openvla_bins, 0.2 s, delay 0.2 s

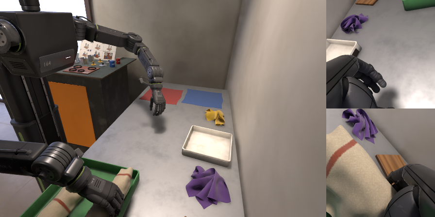R -152 273 513, 1 88 48, 100 2 -5, 43, tips 15 11 104, 17 70 106, 2 62 109, -11 61 102, -23 58 92. L -53 15 959, -28 81 52, -48 -58 66, 32, tips 13 -17 104, 18 -61 105, 3 -62 105, -10 -62 102, -23 -64 92. Base. Camera 1383, 3 -88 -48

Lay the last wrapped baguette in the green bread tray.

125 135 133 128 123 126 88 128 128 128 128 128 128 128 128 128 128 128 128 128 128 128 128 128 128 128 128 128 101 128 128 128 128 128 128 128 128 128 128 128 128 128 128 128 128 128 128
